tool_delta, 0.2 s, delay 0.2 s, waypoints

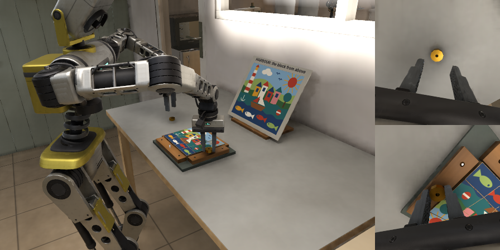R 52 551 983, 0 100 0, -99 0 14, 25. L -105 527 1353, 0 100 0, -47 0 -89, 46. Base. Camera 601, -2 42 91, 100 5 0

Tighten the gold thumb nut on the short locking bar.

R500500500500500497510 L501500500500501499500 B500500500
